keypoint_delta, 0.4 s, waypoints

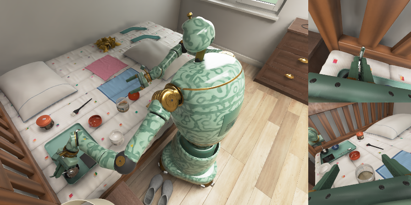R -149 712 744, -90 32 -31, -32 0 95, 110. L -462 815 214, -49 62 -61, -77 0 63, 7. Base. Camera 923, 2 76 65, 100 -2 0

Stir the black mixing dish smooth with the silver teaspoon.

R500500500 L505499511506479474497479485 B500500500
